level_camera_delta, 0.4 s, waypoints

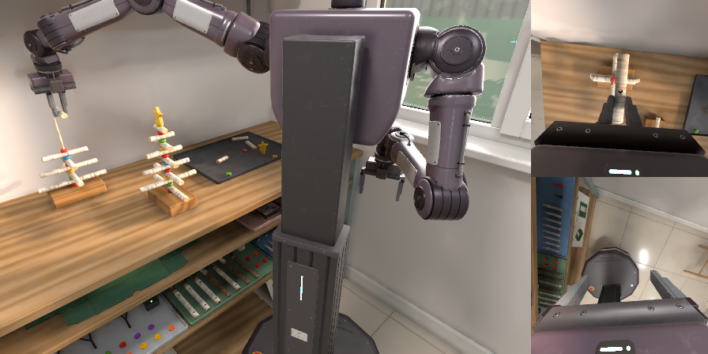R 385 588 988, 0 100 0, 90 0 -43, 110. L -650 298 1024, -12 98 13, 73 0 68, 19. Base. Camera 611, -1 47 88, 100 1 0

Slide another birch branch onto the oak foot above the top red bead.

R500500500500500500500 L491500495500500500482 B500500500
